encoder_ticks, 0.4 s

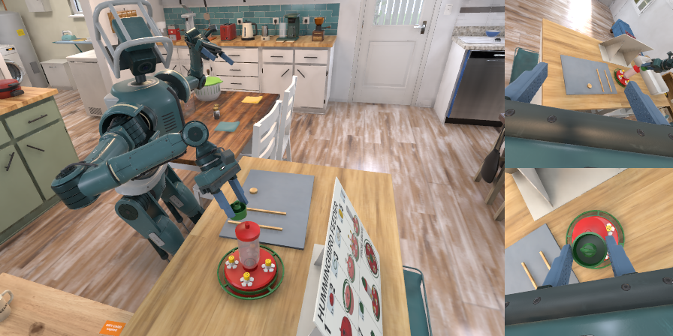R joints 111 90 -93 113 -106 87 49, 433 -490 237, 44 -24 -86, -47 -88 0, 47. L joints 26 77 44 137 -64 79 43, 293 244 439, 71 -59 -38, -49 -80 34, 110. Torso joints 405. Base. Camera 542 -1076 718, -9 84 -53, 100 8 -4
3312,3067,991,3330,838,3043,2611,47,2341,2924,2545,3607,1322,2950,2536,110,405,0,0,2048

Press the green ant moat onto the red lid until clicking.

3281,3034,979,3268,824,2994,2595,37,2341,2924,2545,3607,1323,2950,2536,110,405,0,0,2048
